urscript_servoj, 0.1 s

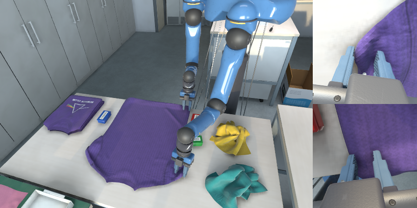R joints -57 -5 120 -2 -104 6, 278 71 817, 13 15 -98, 77 -64 1, 28. L joints 30 22 86 -1 -95 6, 535 482 818, 17 12 -98, 59 -81 1, 35. Torso joints 636. Base. Camera 792 991 1713, -24 -74 -63, -92 37 -8
servoj([-0.9862, -0.0951, 2.1007, -0.0324, -1.8098, 0.1024]) # right
rq_move(178) # right
servoj([0.5234, 0.3754, 1.4970, -0.0156, -1.6618, 0.1061]) # left
rq_move(160) # left
set_torso([0.636])
set_base([0.000, 0.000, 0.0000])

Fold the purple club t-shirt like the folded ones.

servoj([-0.9786, -0.0945, 2.0918, -0.0193, -1.8027, 0.1015]) # right
rq_move(177) # right
servoj([0.5214, 0.3778, 1.4812, -0.0214, -1.6531, 0.1075]) # left
set_base([0.000, 0.000, 0.0004])
